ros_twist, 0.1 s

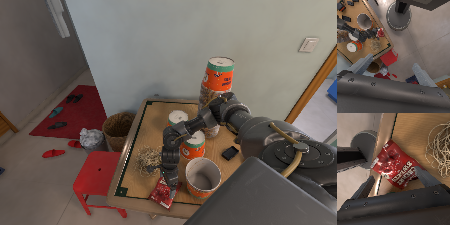R 379 -255 73, -8 17 -98, 96 -26 -12, 110. L 386 -27 783, 0 0 -100, 0 100 0, 110. Camera 115 -53 834, 58 -47 -66, -63 -78 0

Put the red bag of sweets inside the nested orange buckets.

right_twist: {linear: {x: -0.001, y: 0.002, z: -0.008}, angular: {x: 0.04, y: -0.12, z: 0.75}}
right_gripper: {position: 0.110}
left_twist: {linear: {x: 0.000, y: 0.000, z: 0.000}, angular: {x: 0.00, y: 0.00, z: 0.00}}
left_gripper: {position: 0.110}
